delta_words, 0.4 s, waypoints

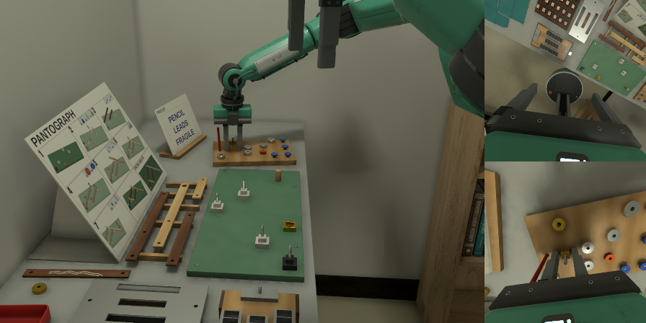R -30 544 1383, 0 100 1, 100 0 4, 27. L 90 124 660, 0 100 0, -21 0 98, 110. Base. Camera 1361, 0 40 92, 100 0 0

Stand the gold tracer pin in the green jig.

R down 1 cw 1 close 27 L near 1 tipaway 0 B500500500
